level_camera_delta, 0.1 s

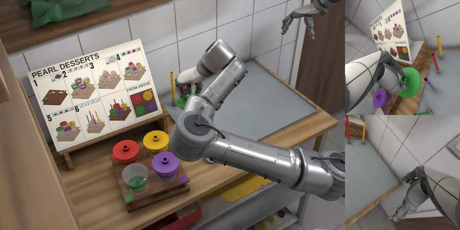R 456 865 1378, 0 100 0, -80 0 60, 104, tips 9 -10 133, 25 112 135, 6 113 135, -11 113 131. L -10 877 1031, 0 100 1, 98 0 -20, 9, tips 16 -32 134, 17 -66 135, 7 -48 68, -11 -47 60. Base. Camera 1112, -5 68 73, 100 8 0

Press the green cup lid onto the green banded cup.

R500500500500500500500r500500500 L465502453499489500491t501486496i502513496m500500500r500500500 B500500500
